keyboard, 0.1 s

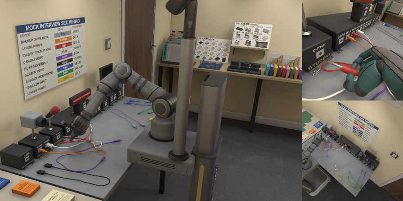R -386 752 1338, -50 86 10, 20 0 98, 3, tips 14 27 90, 16 48 91, 5 38 53. Base. Camera 806, 1 36 93, 100 -4 0

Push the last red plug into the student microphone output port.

> a7 f5 w5 e2 x3 thumb 0 -2 1 index 0 1 2
